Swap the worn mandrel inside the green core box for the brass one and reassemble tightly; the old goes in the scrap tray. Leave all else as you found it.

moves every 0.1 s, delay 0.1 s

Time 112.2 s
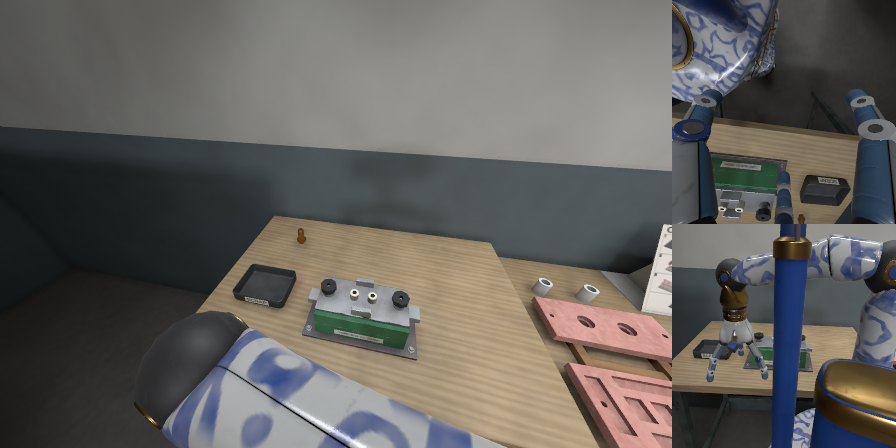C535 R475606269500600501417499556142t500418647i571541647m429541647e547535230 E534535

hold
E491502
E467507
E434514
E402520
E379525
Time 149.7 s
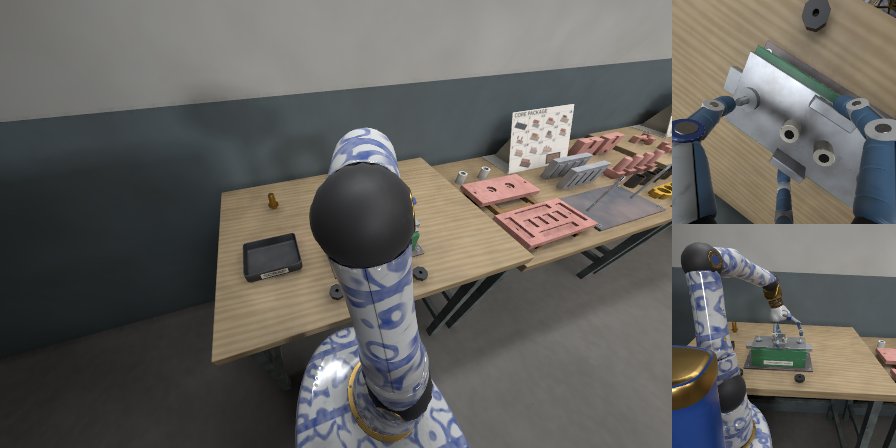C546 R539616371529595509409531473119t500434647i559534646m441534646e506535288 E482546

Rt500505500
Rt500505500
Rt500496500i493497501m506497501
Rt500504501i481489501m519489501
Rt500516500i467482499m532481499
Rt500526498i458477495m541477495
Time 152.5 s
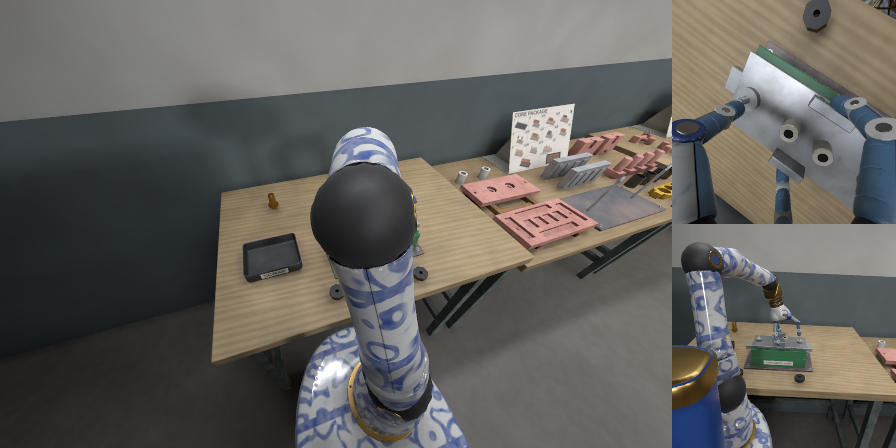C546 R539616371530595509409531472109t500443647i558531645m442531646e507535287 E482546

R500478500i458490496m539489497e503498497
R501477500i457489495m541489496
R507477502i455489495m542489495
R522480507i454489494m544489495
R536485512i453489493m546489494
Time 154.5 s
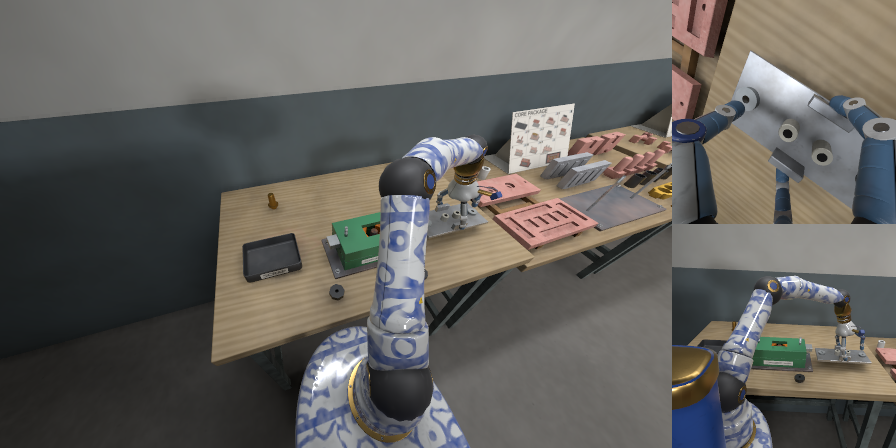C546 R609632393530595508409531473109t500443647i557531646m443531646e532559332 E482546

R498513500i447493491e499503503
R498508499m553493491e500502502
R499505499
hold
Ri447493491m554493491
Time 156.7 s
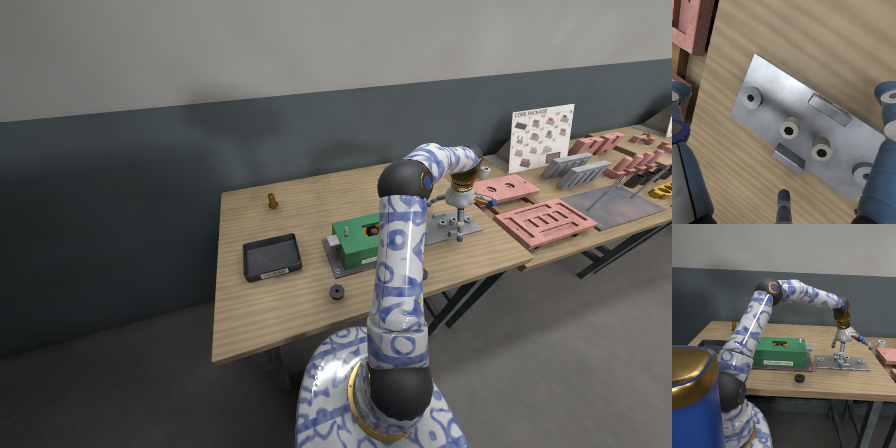C546 R609635393529595509409531473142t500399634i587550635m413550634e532560333 E482546

R459472486502500492500t500501500i499500500m501499500e456476473
R450476484502500491500t500509505i487493507m513492507e448477466
R445478482502500490500t500500501i499500501m501499501e450481461
R445479482502500490500t500499500i500500501m499500500e452486459
R444482482502500490500t500508504i489494505m510494505e452492459
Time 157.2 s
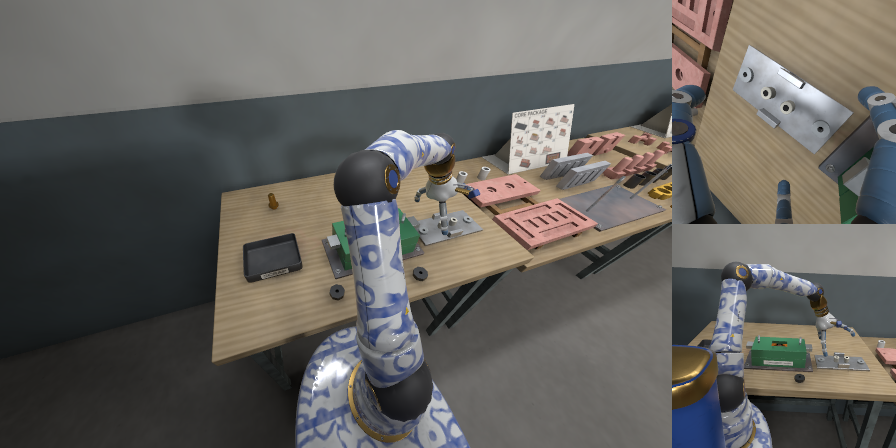C546 R587620386543589514414545475142t500406638i578545640m422545640e509547316 E482546

R443485481502501490500t500501501i502501499m498501500e452499460
R443488481502501489500t500503502i496498502m503498502e451507461
R442491481502500489500t500496498i508504496m493504496e450515462
R444493482502500489500t500497499e452520464
R450496483501501490500e458523469
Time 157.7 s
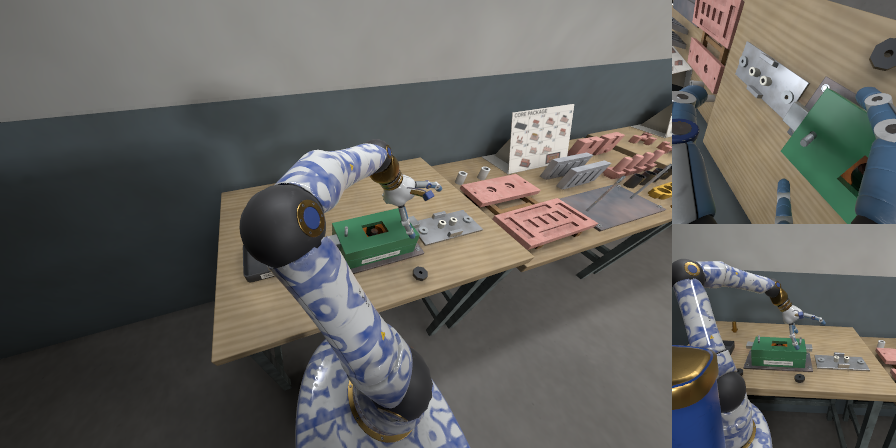C546 R556612376559578519425562478142t500407639i578545641m421545640e482547293 E482546

R464509488501501493500e469521481
R479522493500501496500e479517493
R491524497e487512501
R497520499e493508503
R500512499
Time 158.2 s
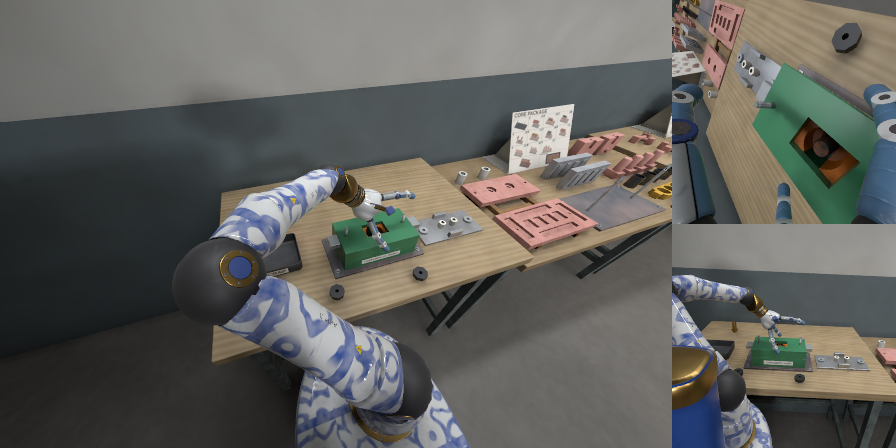C546 R539617371568571520432571480142t500404638i583547638m417548638e467557284 E482546

hold
R500500500
hold
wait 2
R498499501500499500500t500508505i495497504m504498503
R496499502t500514508i490495507m509495507
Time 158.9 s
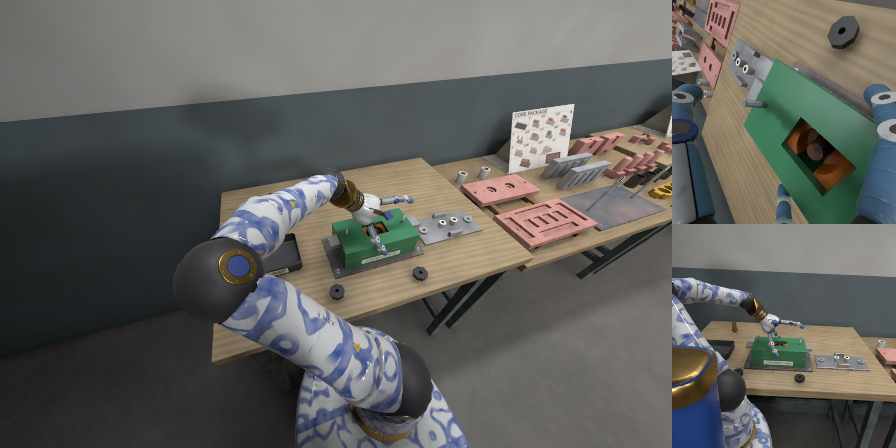C546 R539621371568571520432570480142t500404638i583548638m417548638e466558285 E482546

Rt500513507i489494507m509495507
Rt500509504i490494505m509495506
Rt500506502i500501500m510494504
Rm504498501
Rt500504500m498502499
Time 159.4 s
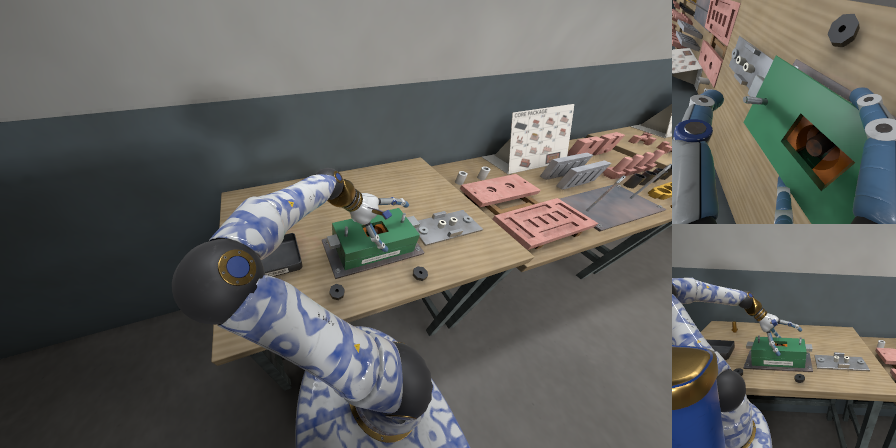C546 R538620371567571520432570479142t500420647i575542644m427541645e466558285 E482546

Rt500505500i500501500
Rt500507499
Rt500508499m499501499
Rt500507499
Rt500505500i499500500
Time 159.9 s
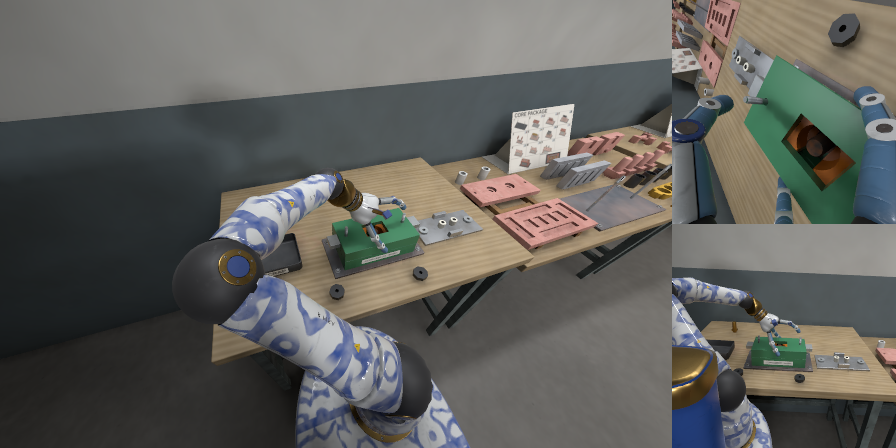C546 R538620371567571520432570479142t500431646i577544643m425543644e466558285 E482546

Rt500504500m499501499
Rt500503500m498501499
Rt500503500
Rm498501499
Rt500502501
hold
hold
Rt500501500
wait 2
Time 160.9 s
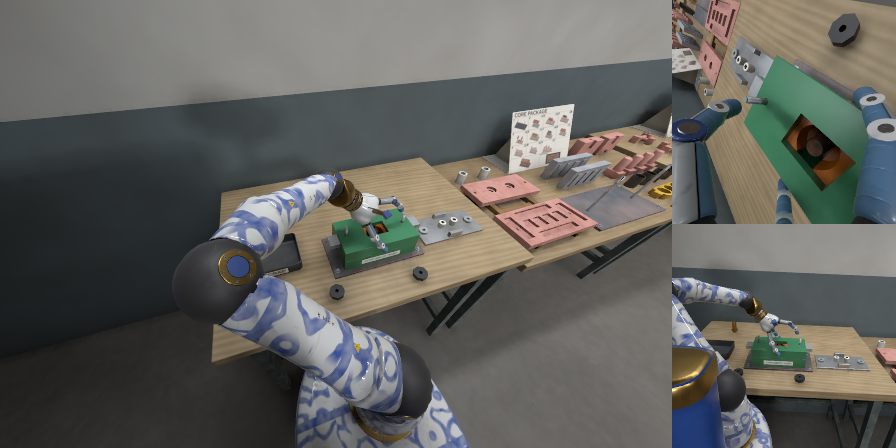C546 R538620371567571520432570479142t500440647i576544643m423545642e466558285 E482546

Rt500491500i496498502m504498502
Rt500501501i484491506m515491506
Rt500515502i470483509m529483509
Rt500526500i460478507m538478507
Ri462480506
R502499501501500500500i462482505m536483505
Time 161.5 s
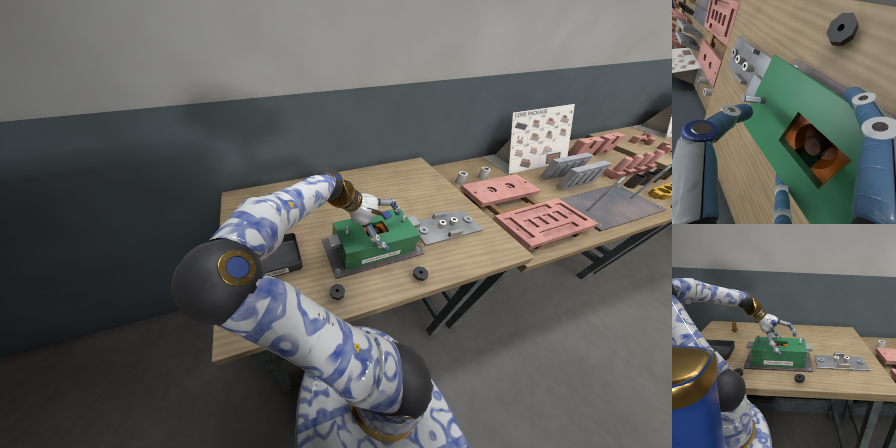C546 R538621371567571520432570479119t500456648i571536646m430536646e466558285 E482546

R503498501t500502500
hold
hold
R499493500
R496488499
R496481500
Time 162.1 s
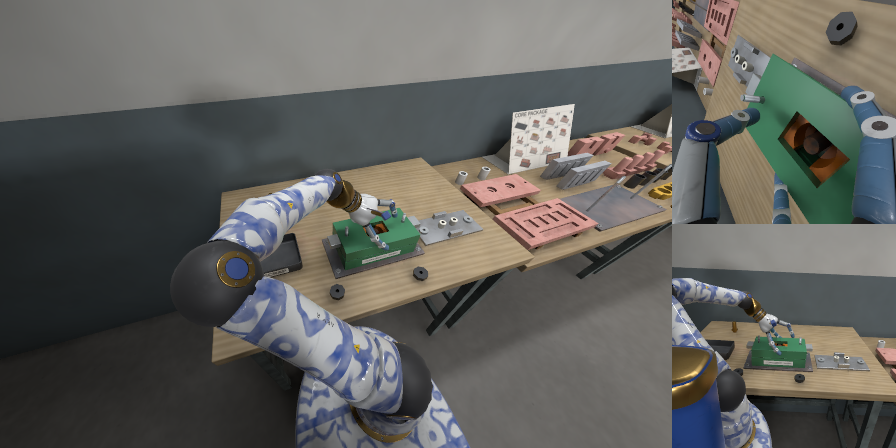C546 R537621371567571521432570479115t500461648i571534646m430534647e466558284 E482546

R498475500m536487504
R500473500i462487505
R500473501
R499472501e505494497
R499472501e504495497
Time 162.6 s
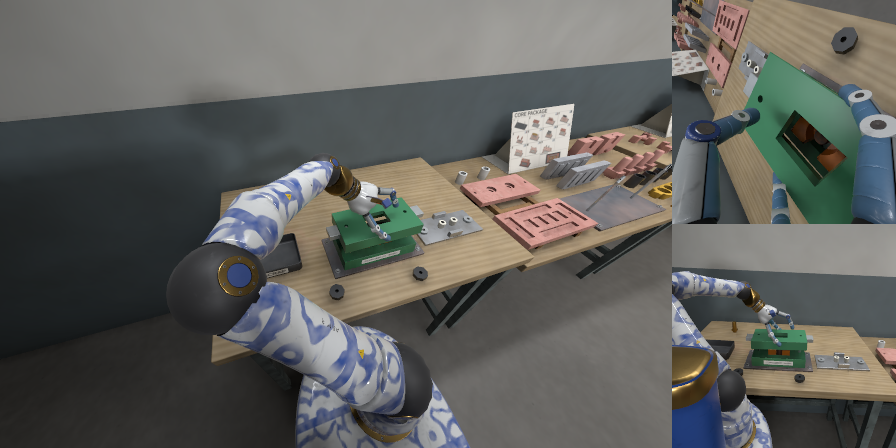C546 R536609371568571521432571479113t500461648i571531646m430531647e469555281 E482546

R499472502e506494498
R498473506e507495503
R494481523e505500520
R488493540i462489504e502507537
R484510549e499515545
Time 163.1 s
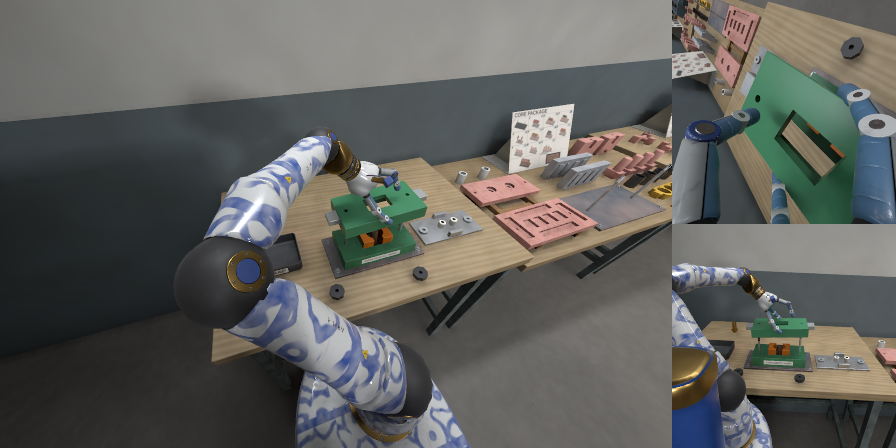C545 R535597375568571521432571480112t500461648i571530647m430530647e471553284 E482546

R483523548e497522545
R484534544e495526541
R484541540e495528536
R484543536e497529533
R485543534e499530531
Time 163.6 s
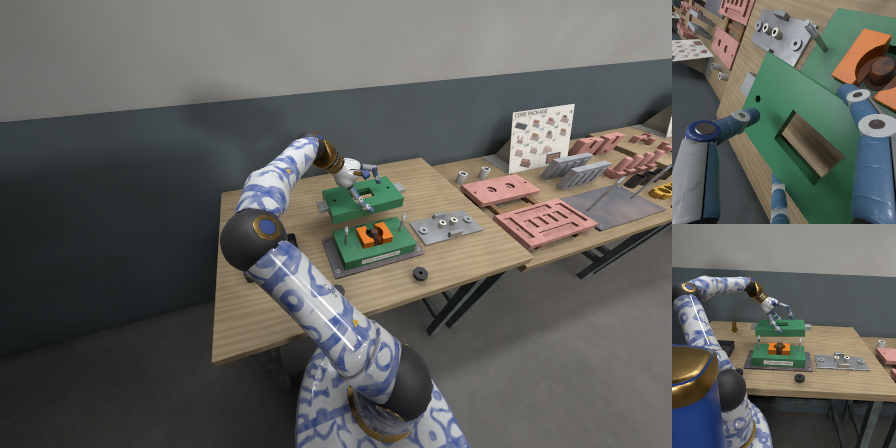C546 R526612400568570520433571480112t500461648i570530647m430530647e469567307 E482546

R488537528e501526525
R491531520e501521518
R494523510
R498516503
R500510499
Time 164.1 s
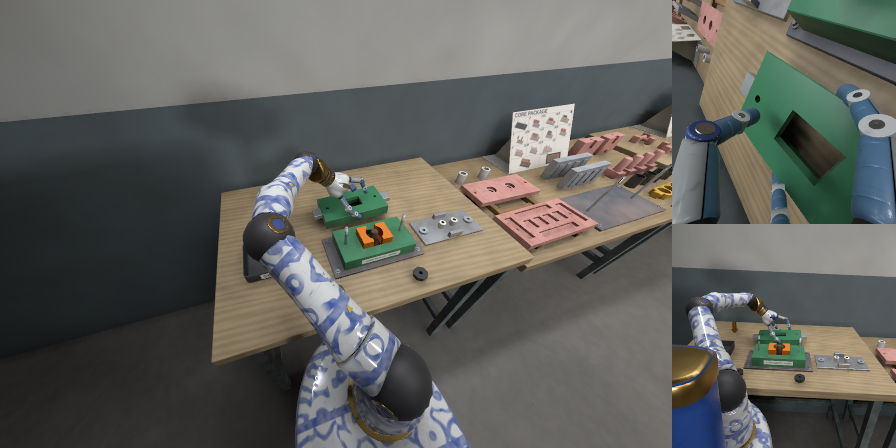C546 R521632414568570520433571480112t500461648i570530647m430530647e469581320 E482546

R499507498
hold
hold
R500501500
hold
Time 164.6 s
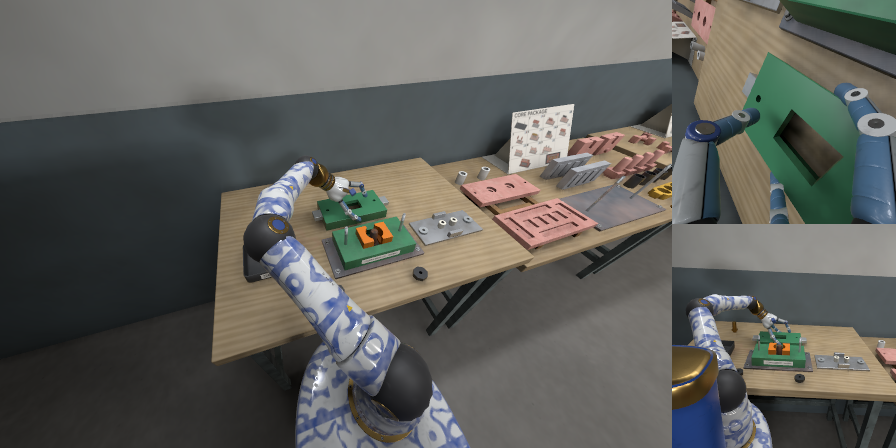C546 R520636414567571521432571480111t500461648i570527647m429528647e468582321 E482546

hold
Rt500499500i464490504m536490504
R500500500t500488502i472494505m528494505
Rt500465499i493507501m507506501
R500499500t500451491i511518492m489517492
Rt500459488i516521489m485520489
Ri517519487m484518488
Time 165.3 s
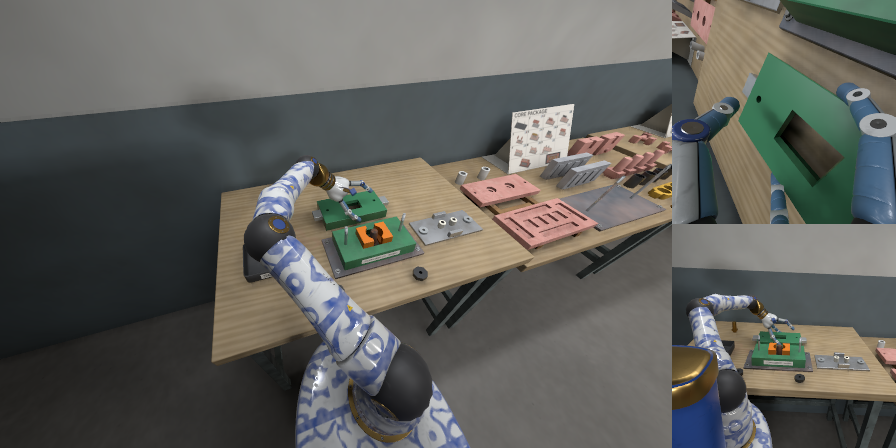C546 R521636414567571521432570479139t500426647i572532646m427532645e468582321 E482546

Rt500490495i509510492m492510493
R501497500i501503498m499503499
R500487500t500497498i498500501
R500475499500500501500t500500499
R502468492498500504500
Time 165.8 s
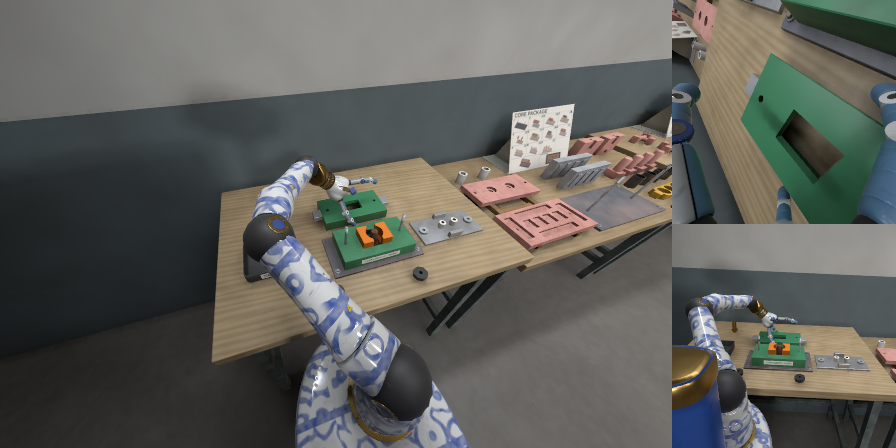C546 R520633414567571521432571479142t500402637i586550635m414550636e469581320 E482546

R504466484497500507500e510471487
R506470473496500512500e513464481
R507477466495500516500e519458477
R508484463494500518500e523459477
R508488463493500518500
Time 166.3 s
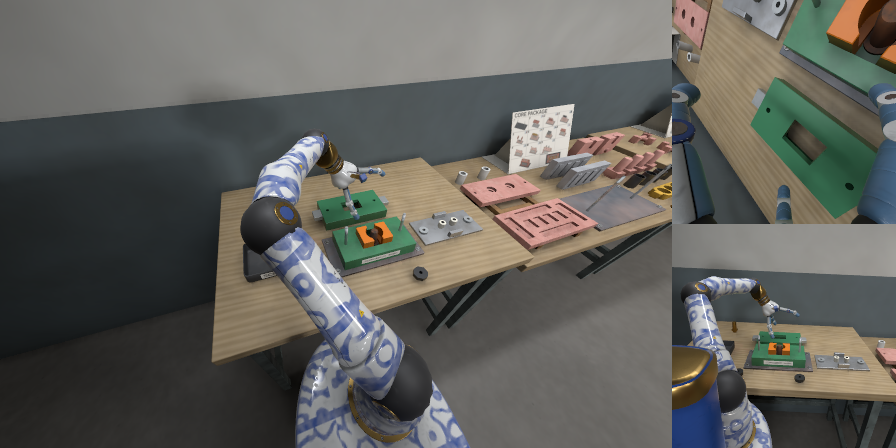C546 R522618403554583518421556476142t500402636i585549636m415549636e476563312 E482546

R508490463493500518500
R509490463494501518500
R508490463494501518500e531474480
R507491464493500517500
R507492469494500515500
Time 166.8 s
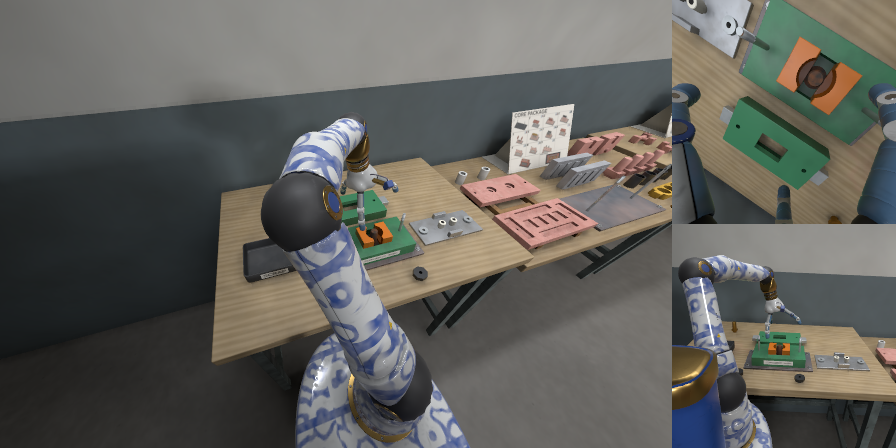C546 R526612382522597508407524471142t500402636i585549636m415549636e492544298 E482546

R507493473495500513500
R505495480496500510500
R503497486497501507500
R502499493
R501499498
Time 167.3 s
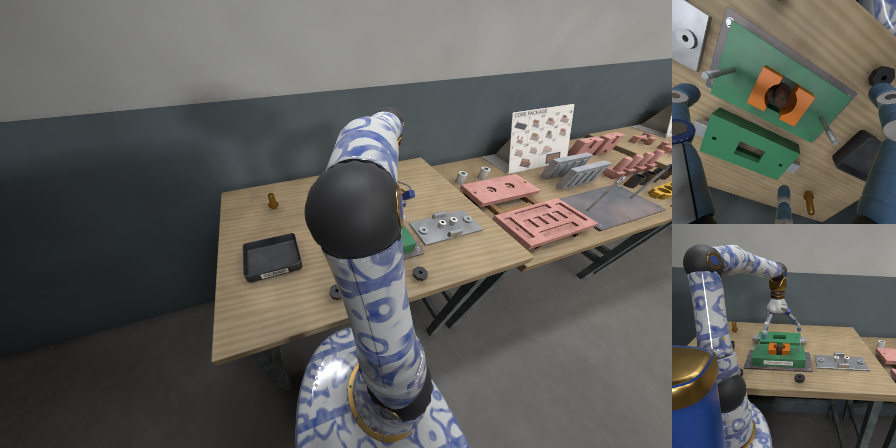C546 R528609369500600501404501470142t500402636i585549636m415549636e505536290 E482546

hold
hold
Rt500503503i495497505m505497505
Rt500518511i486492509m516491509
Ri484491509m516491509
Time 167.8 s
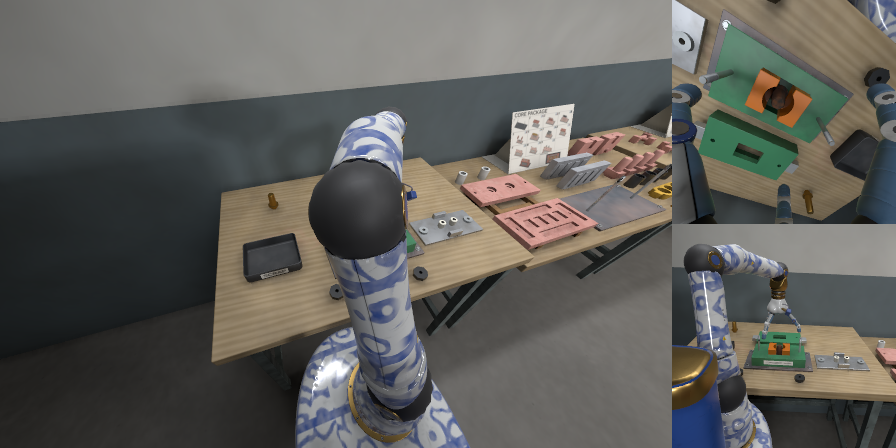C546 R528609368500600501404500471142t500405638i583548638m417548639e506536290 E482546

Rt500511506i484490507m516491507
Ri486492505m513493505
Ri489493503m510494502
Rt500499500i491495501m507496501
Ri493496500m506497500
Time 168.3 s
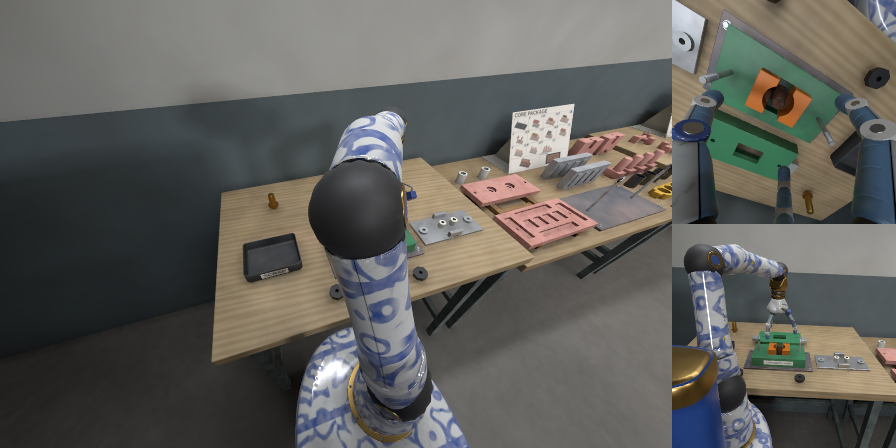C546 R528609368500600501404500471130t500419647i560535648m440535648e506536290 E482546

Ri494497500m506497500
Ri494497500m506497500
Ri494497499m505497499
Ri495497499m505497499
R500502500t500499500m503498499
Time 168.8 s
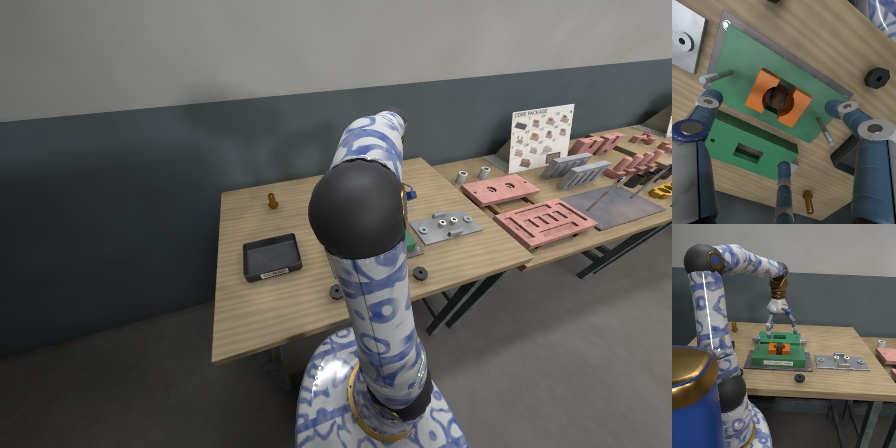C546 R528609368500600501404500471117t500418647i550529647m448530648e506536290 E482546

R501515499m502498499e494502504
R502529499t500498500
R502534499
R502532499500500500500t500499499
R501527499t500499499
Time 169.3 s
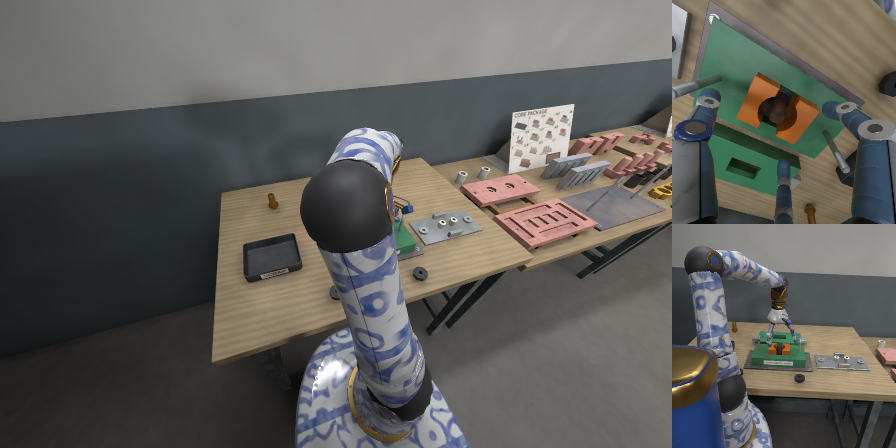C546 R529622368500600500404500470115t500416647i548528647m451528646e503538293 E482546

R500522500e493505508
R500512500
hold
hold
hold
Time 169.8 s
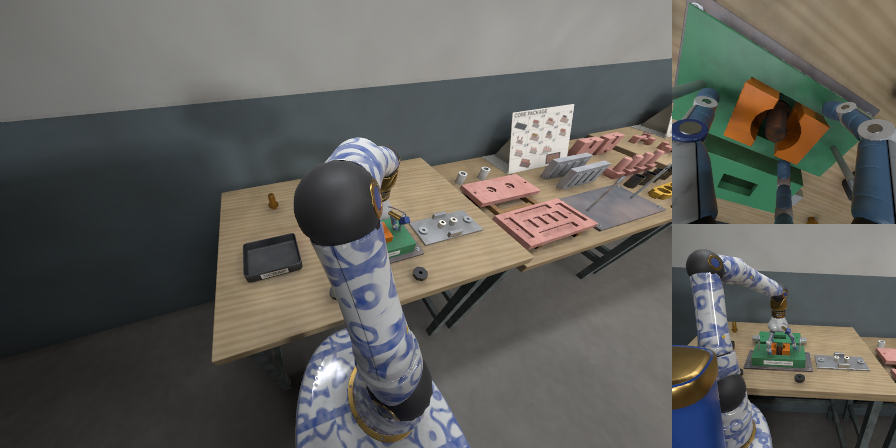C546 R529630368500600500404500470115t500415646i548528647m451528646e501540297 E482546

hold
Ri489494500m511494500
Ri490494500m509495500
Ri491495500m509495500
Ri492495500m507496500
Ri492496500m507497501
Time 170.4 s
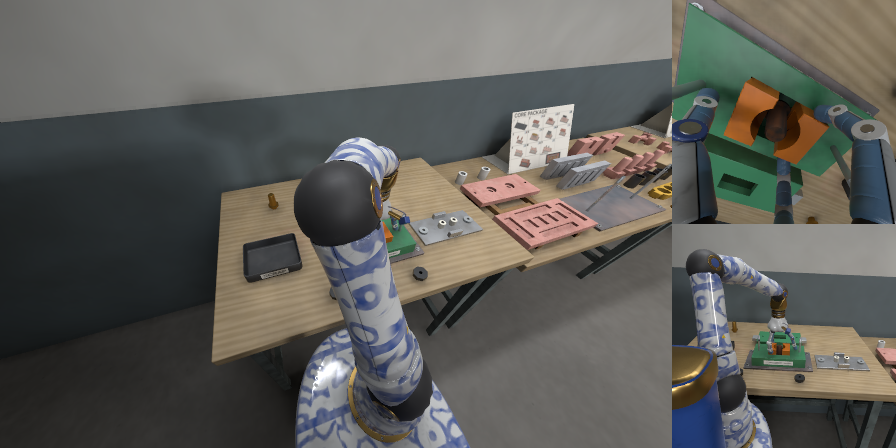C546 R529630368500600500404500470103t500415646i540523647m459523647e501540297 E482546

hold
Rt500499500i493498500
hold
Rt500499500
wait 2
R500497500
R500492500
R500488500
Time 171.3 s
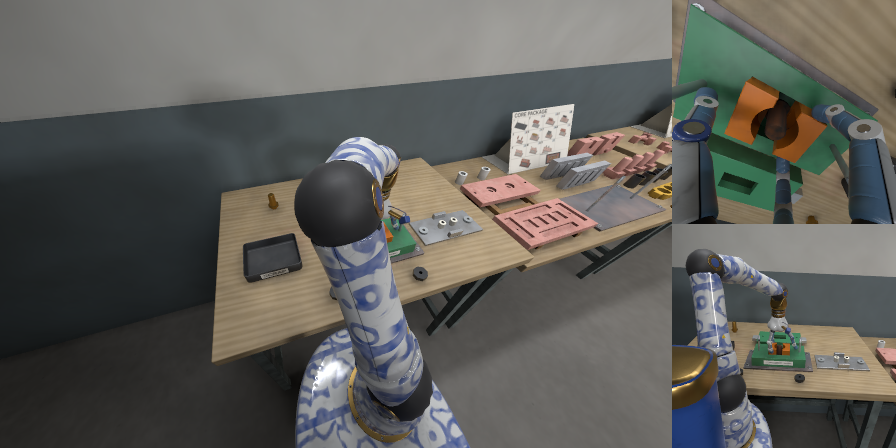C546 R529629368500600500404500470102t500414646i539521648m459522648e501539296 E482546

R500485500
R500485500
R498488499
R494492498
R490496497
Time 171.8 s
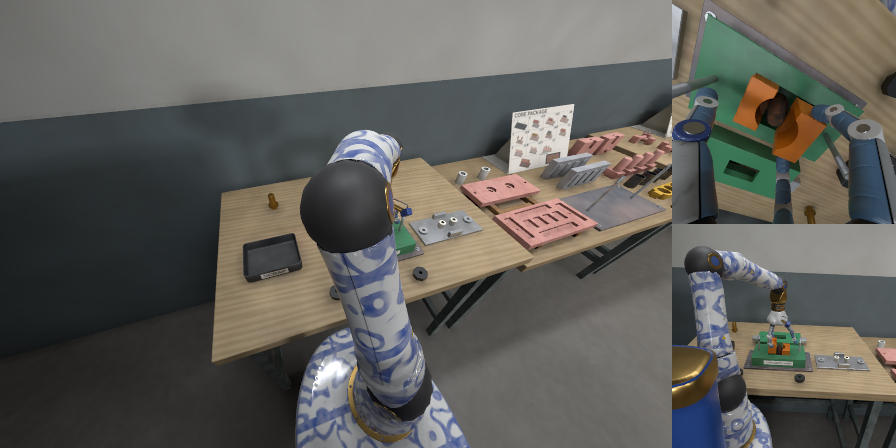C546 R528622367500600500404500470102t500414646i539521648m459522648e503538293 E482546

R486499496e495500494
R484501495
R486503495
R491505496
R496504499
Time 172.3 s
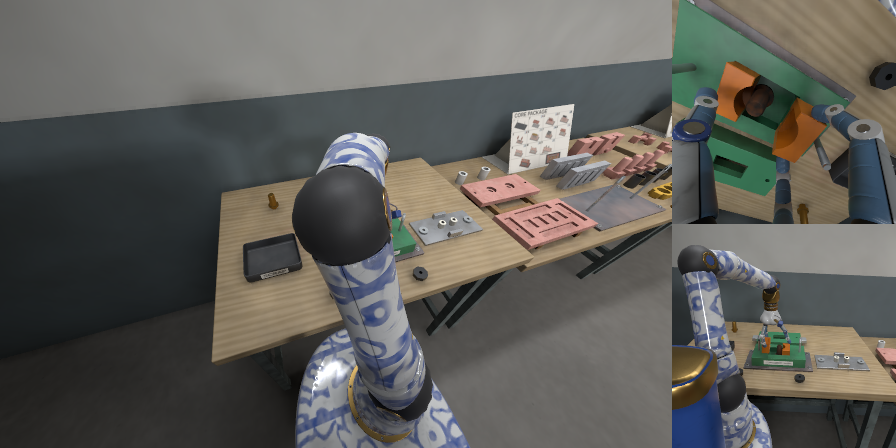C546 R521622365500600500404500471102t500414646i539521648m459522648e502537290 E482546

R499503500
hold
hold
Ri510506500m491505500
Ri511506500m489506500
Ri511506500m489507500
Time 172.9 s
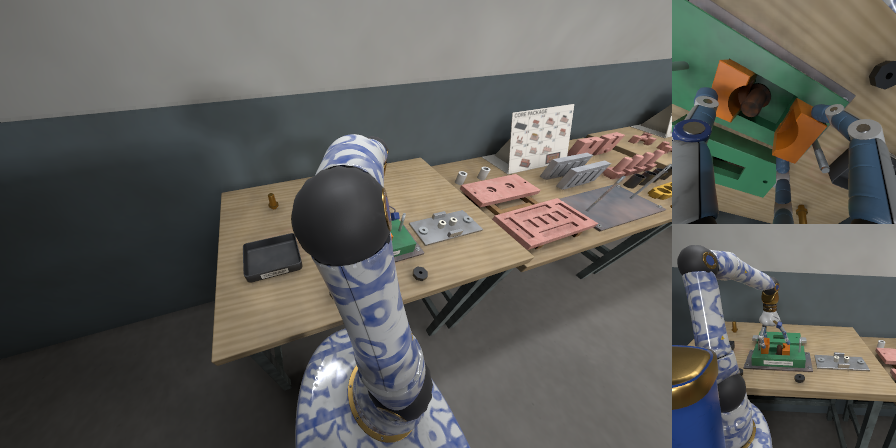C546 R520623365500600500404500471104t500414646i540521648m458522648e501537290 E482546

R500500500i507504499m495504499
Ri501502499m500501499
Ri499501499m503500499
Rt500501500i498500499
hold
Rt500502501i499500500
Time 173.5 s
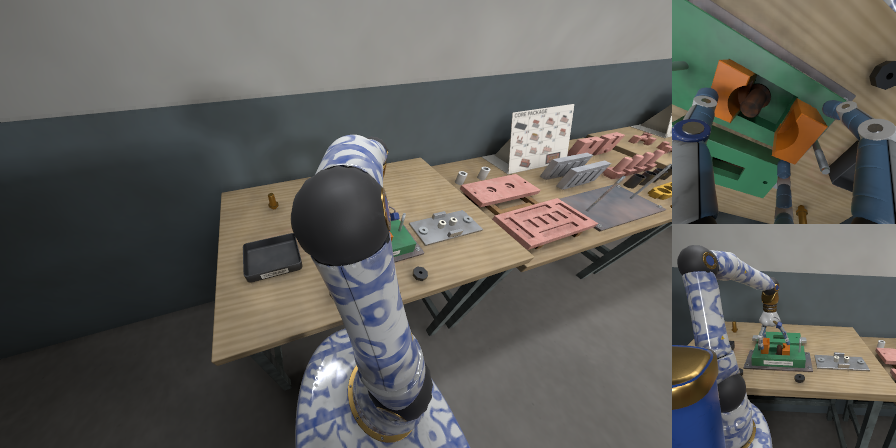C546 R520623365500600500404500470116t500415646i549528647m451528647e501537290 E482546

hold
Rt500501500
hold
R500497500
R503484501
R510471504t500499500
R528468509e507500508
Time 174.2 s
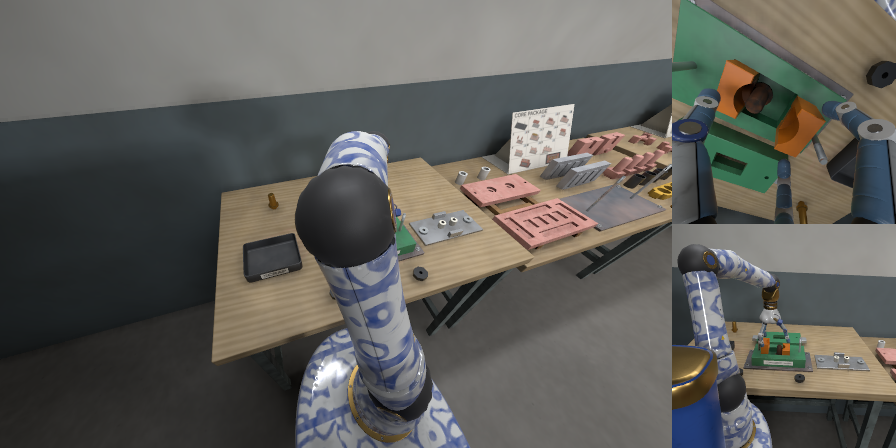C546 R522619365500600500404500470115t500416646i549528647m451528647e503537289 E482546

R543476514e504505521
R547499516e503509530
R544521514e502511534
R529533509
R514535503
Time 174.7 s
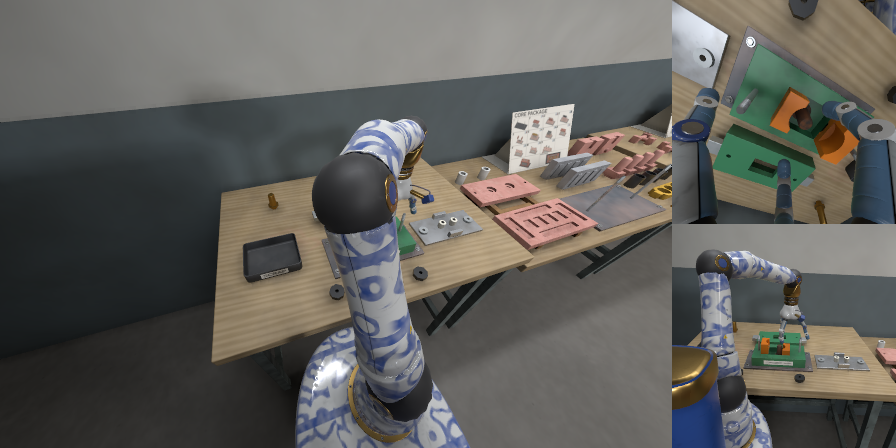C546 R543617372499600500404499470115t500415646i549528647m451528647e505540300 E482546

R505530501
R501524500
R500514500
hold
hold
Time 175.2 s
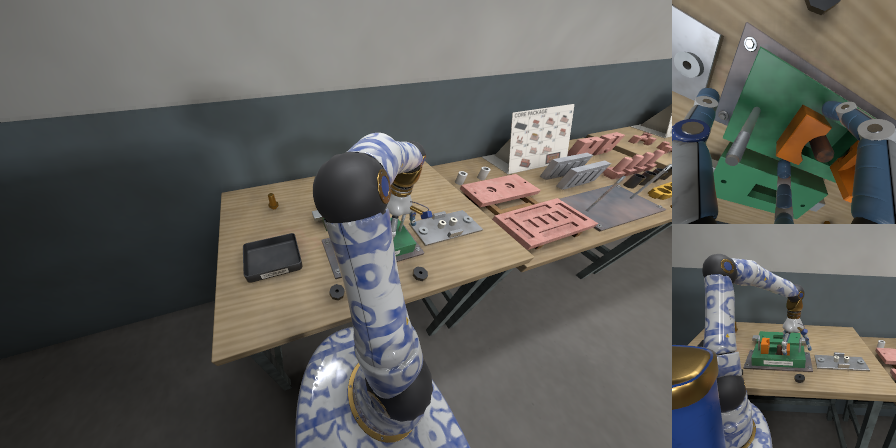C546 R545630373500600500404500470115t500415646i549528647m451528647e505543307 E482546

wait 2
Ri489494500m511494500
Ri490494500m510494500
Ri491495500m510494500
Ri492496500m508495500
Ri491496500m509495500
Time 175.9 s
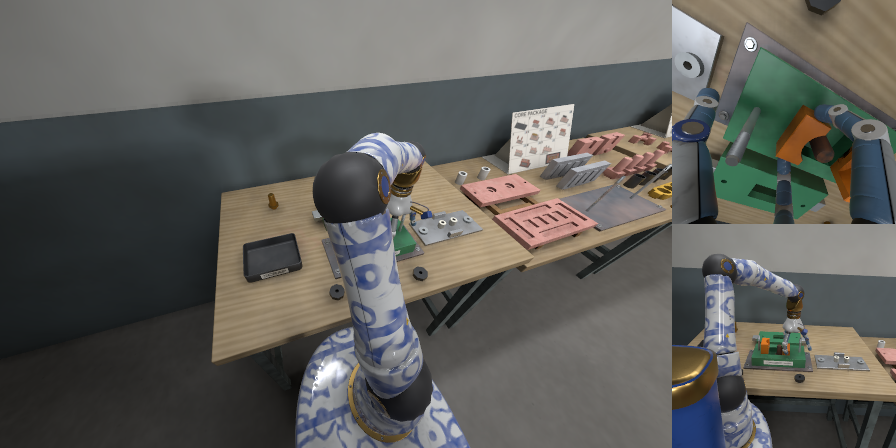C546 R545630373500600500404500470103t500415646i541523647m459524647e505542306 E482546

Ri492497500
Rt500499500m508497500
Rm508498499
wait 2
R500496500
R500492500
R500488500e498500497
